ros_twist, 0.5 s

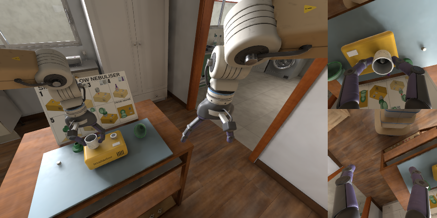R 387 -134 203, 0 0 -100, 0 100 0, 126, tips 0 -74 146, 0 74 147. L 448 289 114, 0 -1 -100, -26 96 -1, 38, tips 0 28 145, 0 -26 146. Base. Camera 118 2 510, 81 0 -58, 1 -100 0

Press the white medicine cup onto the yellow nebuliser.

right_twist: {linear: {x: -0.001, y: 0.000, z: 0.000}, angular: {x: 0.00, y: 0.00, z: 0.00}}
right_gripper: {position: 0.126}
right_thumb: {thumb_x: 0.000, thumb_y: 0.000, thumb_z: 0.000}
right_index: {index_x: 0.000, index_y: 0.000, index_z: 0.000}
left_twist: {linear: {x: -0.001, y: 0.000, z: 0.001}, angular: {x: 0.00, y: 0.00, z: 0.00}}
left_gripper: {position: 0.047}
left_thumb: {thumb_x: 0.000, thumb_y: 0.008, thumb_z: 0.001}
left_index: {index_x: 0.000, index_y: -0.014, index_z: 0.001}
cmd_vel: {linear: {x: 0.000, y: 0.000}, angular: {z: 0.000}}
